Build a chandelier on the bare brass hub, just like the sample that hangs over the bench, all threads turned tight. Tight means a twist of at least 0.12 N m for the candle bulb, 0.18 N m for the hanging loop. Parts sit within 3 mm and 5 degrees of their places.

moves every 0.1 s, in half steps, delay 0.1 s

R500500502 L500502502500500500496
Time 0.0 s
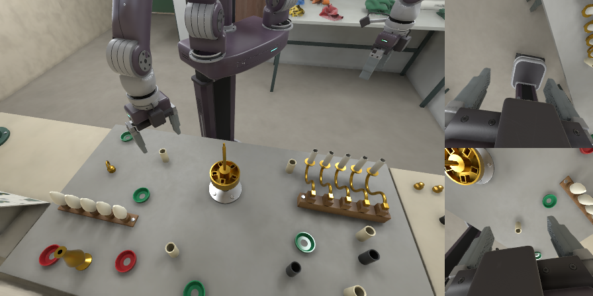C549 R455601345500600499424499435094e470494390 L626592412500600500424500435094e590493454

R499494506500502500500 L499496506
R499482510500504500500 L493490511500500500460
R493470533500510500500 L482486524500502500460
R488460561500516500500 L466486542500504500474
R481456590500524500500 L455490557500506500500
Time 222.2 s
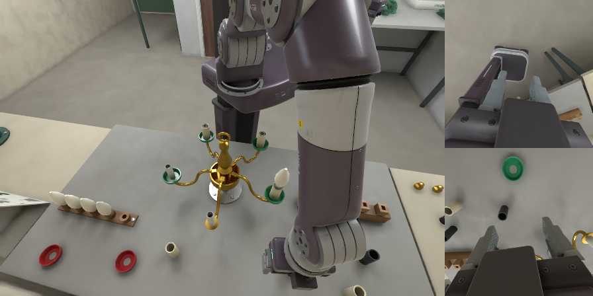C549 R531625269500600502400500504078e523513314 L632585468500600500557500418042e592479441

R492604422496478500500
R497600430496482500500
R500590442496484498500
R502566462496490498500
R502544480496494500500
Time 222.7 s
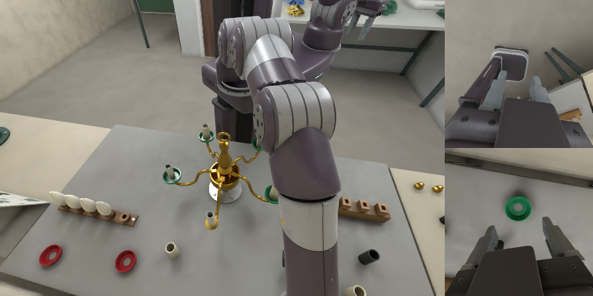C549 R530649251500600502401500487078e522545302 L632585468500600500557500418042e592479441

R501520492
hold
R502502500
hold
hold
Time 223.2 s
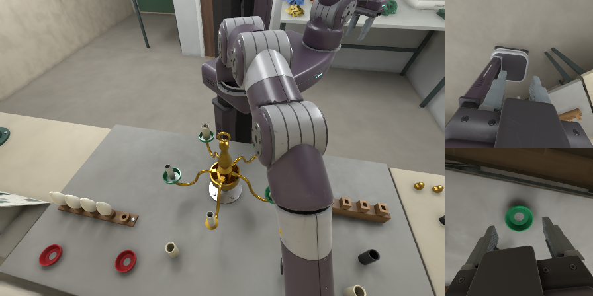C549 R531653249500600500401500485078e522552301 L632585468500600500557500418042e592479441

R498508500
R498520500
R498536500
R498546502
R498540502
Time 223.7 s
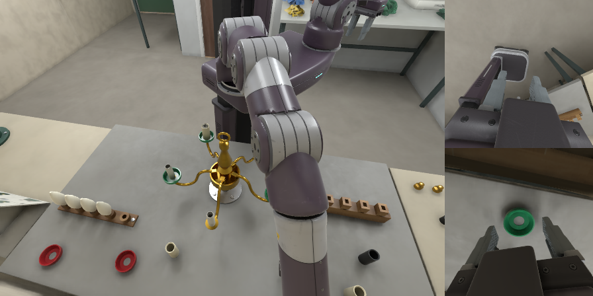C549 R530658249500600500401500485078e522556301 L632585468500600500557500418042e592479441

R500528500
R500514500
hold
hold
hold
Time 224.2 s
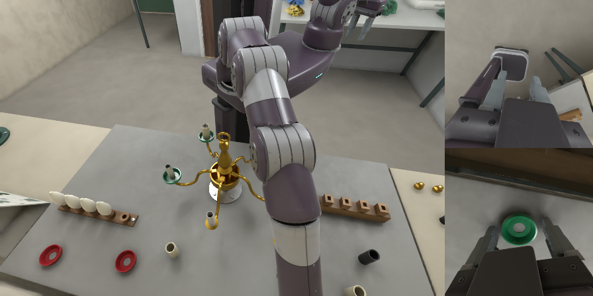C549 R530663249500600500401500485078e522563302 L632585468500600500557500418042e592479441

hold
hold
R502500500
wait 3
R500502502500500500460
R500502502500500500460
R500502502500500500460
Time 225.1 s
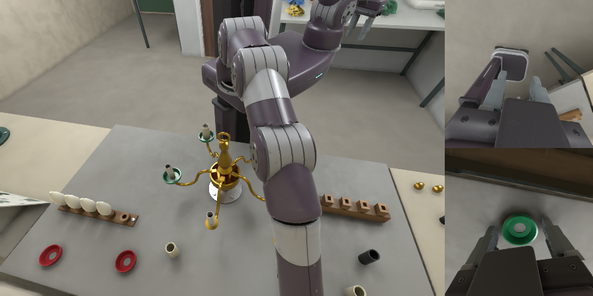C549 R531663249500600500401500485069e522563302 L632585468500600500557500418042e592479441

R498500500500500500490
R498494502500500500490
R498480502500500500490
R491458511500504500500
R476436526500508500500
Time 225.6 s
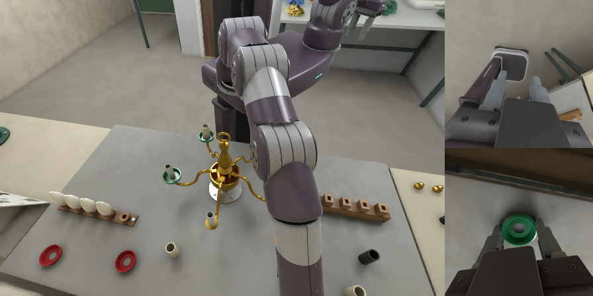C549 R530662249500600500401500485055e522561302 L632585468500600500557500418042e592479441

R460420546500512500500
R448410561502516500500
R439410572502520500500
R433414577502522500500
R431418579504522500500
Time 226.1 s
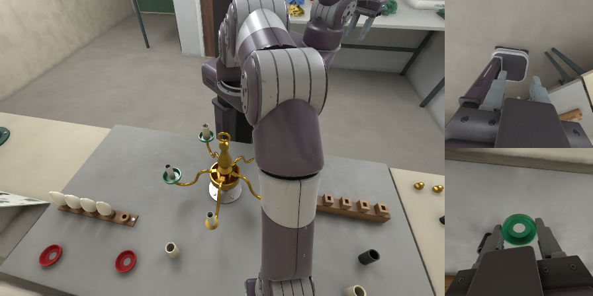C549 R520641260500600499400500497055e516532305 L632585468500600500557500418042e592479441

R432422581504522500500
R428426583504522502500
R426432586502520502500
R428440583502518500500
R433450577502516500500
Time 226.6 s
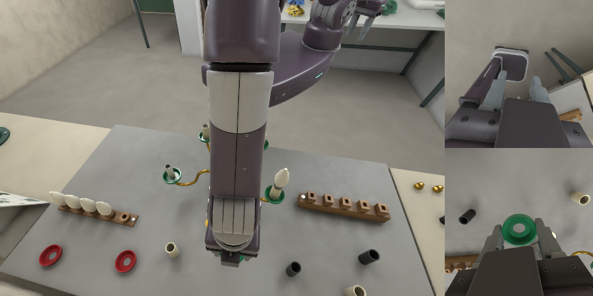C549 R503623278500600499401500514055e504507319 L632585468500600500557500418042e592479441

R446470562504512502500
R464492542504508502500
R482506522
R493506509
hold
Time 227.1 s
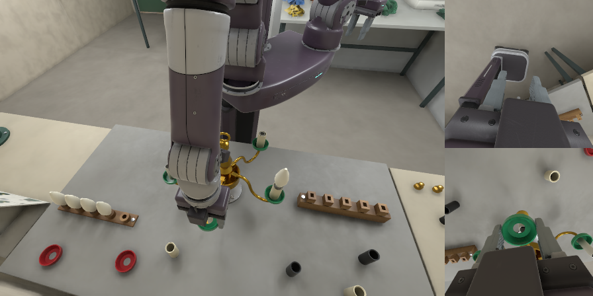C549 R489615294500600500403500525055e498499328 L632585469500600500557500418042e592479441

hold
hold
R503508510
R504516520
R503522526
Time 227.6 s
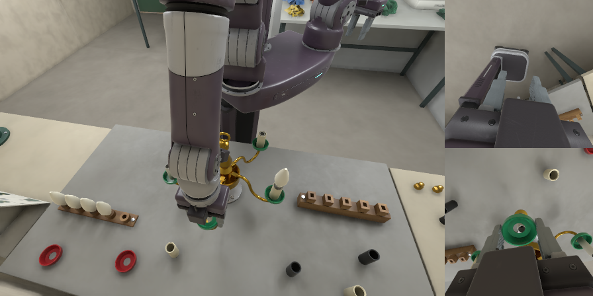C549 R489615295500600500403500525055e497499328 L632585469500600500557500418042e592479441

R502522522502500500500
R502520516
R501516508
R500512502
R502510500
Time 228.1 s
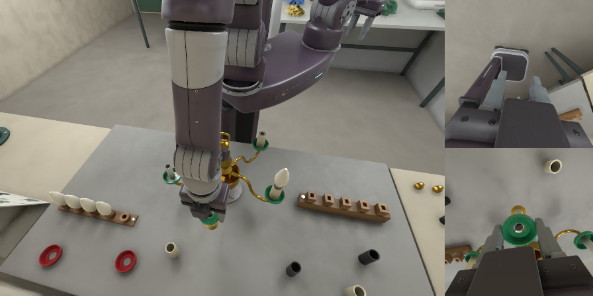C549 R490620300500600502403500525055e497501327 L632585469500600500557500418042e592479441

R502508500
R500508502
R500506502
hold
hold
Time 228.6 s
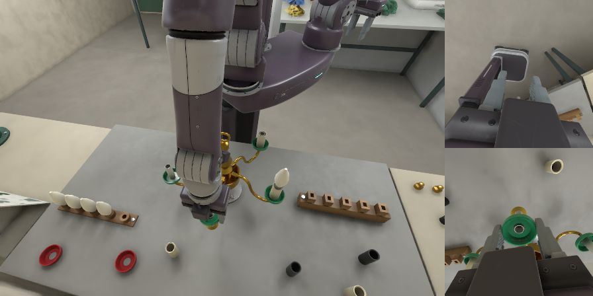C549 R490622299500600501403500525055e496502326 L632585469500600500557500418042e592479441

R500512500
R500524502
R502538502
R502548502
R500550502
R500544502498500500500
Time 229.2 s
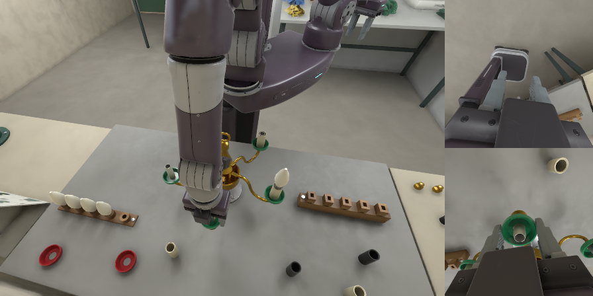C549 R490629300500600502403500525055e496508322 L632585469500600500557500418042e592479441

R500532502
R502520502
hold
R500504502
hold
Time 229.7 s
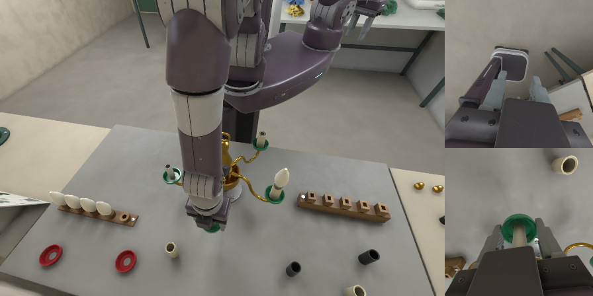C549 R490636300500600501403500525055e495514319 L632585469500600500557500418042e592479441

hold
R500504500500500500515
hold
hold
hold
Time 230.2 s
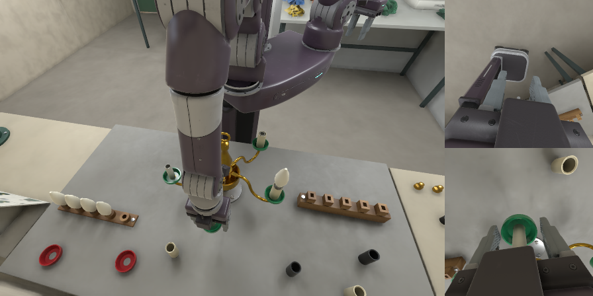C549 R490637300500600501403500525070e495514319 L632585469500600500557500418042e592479441

R502498502
R502486502
R502470500
R506440495500498500500
R517416492500496500500
R544408482500490500500
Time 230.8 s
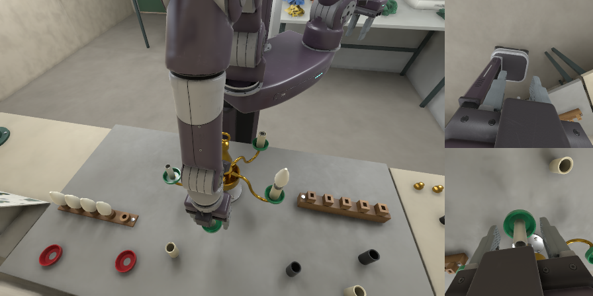C549 R490630299500600501403500524070e496508322 L632585468500600500557500418042e592479441

R571412471500486500493
R597436460502480500500
R612462451502474500494
R621490446500470498500
R623508446500468498495
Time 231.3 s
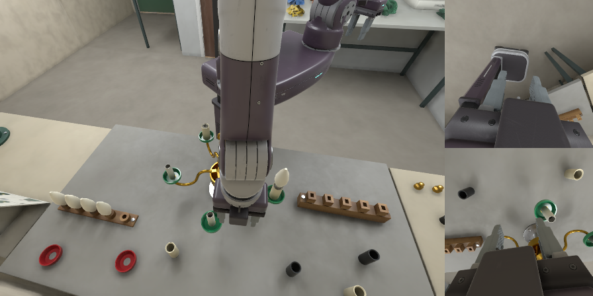C549 R510610292499600501400499510057e510496329 L632585469500600500557500418042e592479441

R621522448500466498500
R620530450500466498500
R618540452500466496500
R616548450498468496500
R614556453498468496500
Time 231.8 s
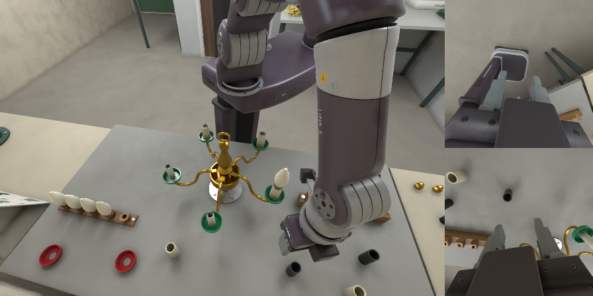C549 R541615278499600501402499480052e528506320 L632585469500600500557500418042e592479441

R612562453498470498497
R608568455498474498500
R602574456498476498500
R593574461498480498500
R577570468498484496500
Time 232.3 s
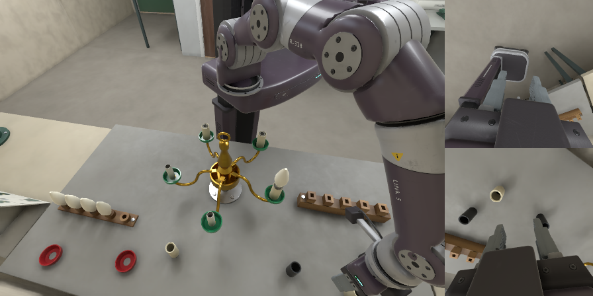C549 R569631267499600501410499457049e545530313 L632585468500600500557500418042e592479441

R550556481498490496500
R527542489498494498500
R512522495
R502510500498498498500
hold
